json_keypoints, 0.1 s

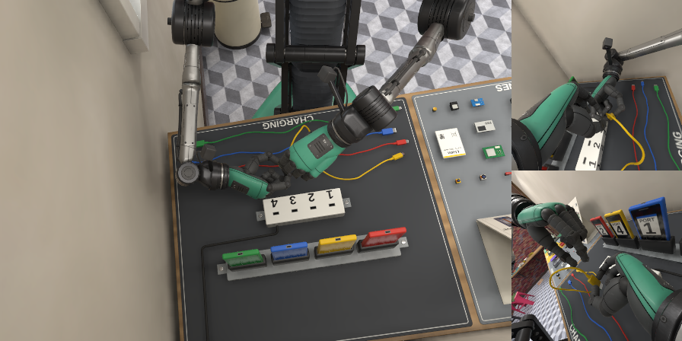R 420 -55 118, -68 65 -33, 71 69 -11, 5, tips 18 33 106, 18 60 108, 7 45 64, -10 43 56, -22 42 51. L 433 -36 182, -12 -32 -94, -69 71 -16, 13, tips 15 -27 125, 15 -66 126, 6 -44 74, -10 -40 66, -22 -39 59. Base. Camera 771 2 1021, -34 -13 -93, -10 99 -10
{"right": {"points": [501.7, -133.7, 157.0, 411.0, -63.7, 119.1, 428.7, -46.6, 116.4], "thumb": [17.9, 32.8, 106.2], "index": [18.4, 59.8, 107.6], "middle": [6.5, 45.2, 63.5], "ring": [-10.4, 42.8, 56.0], "little": [-21.9, 42.0, 51.1]}, "left": {"points": [447.5, 3.1, 295.0, 422.1, -23.9, 179.7, 444.7, -47.1, 184.8], "thumb": [14.9, -26.9, 124.8], "index": [15.4, -65.7, 125.8], "middle": [6.3, -43.5, 74.3], "ring": [-9.9, -40.4, 66.0], "little": [-21.6, -38.9, 59.5]}, "base": [0.0, 0.0, 0.000]}

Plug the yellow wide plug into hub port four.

{"right": {"points": [501.6, -133.7, 157.0, 412.6, -62.1, 118.9, 426.9, -48.3, 116.7], "thumb": [18.4, 36.0, 105.1], "index": [19.1, 55.7, 105.7], "middle": [6.6, 44.4, 63.2], "ring": [-10.7, 43.1, 55.8], "little": [-21.4, 41.7, 51.6]}, "left": {"points": [447.5, 3.1, 295.0, 422.1, -24.0, 179.7, 444.7, -47.1, 184.8], "thumb": [15.1, -26.5, 124.2], "index": [15.2, -66.0, 125.8], "middle": [6.3, -43.4, 74.5], "ring": [-9.9, -40.5, 66.0], "little": [-21.3, -38.9, 59.2]}}
